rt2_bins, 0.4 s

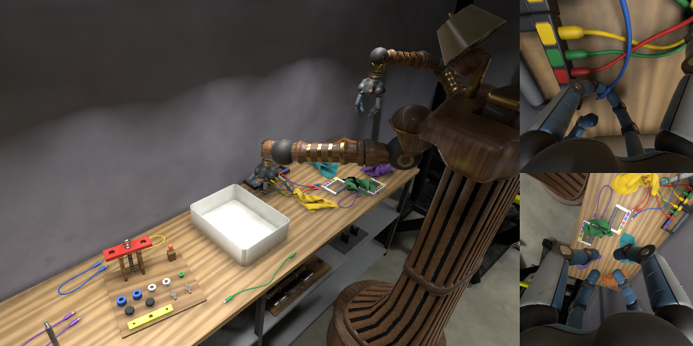R 536 -124 486, 0 0 -100, 98 -20 0, 44, tips 0 -32 178, 31 0 179, 0 31 178, -32 0 179. L 769 315 17, 0 1 -100, -65 -76 -1, 163, tips 0 148 155, 15 0 178, 0 -34 132, -14 1 178. Base. Camera -480 1331 1170, 66 -52 -54, -59 -81 5

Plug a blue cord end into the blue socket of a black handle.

0 128 128 128 128 128 128 198 128 128 128 128 128 128 128 128 128 128 128 128 128 128 139 128 128 128 43 128 128 128 128 128 128 128 128 128 128 128 128 128 128 128
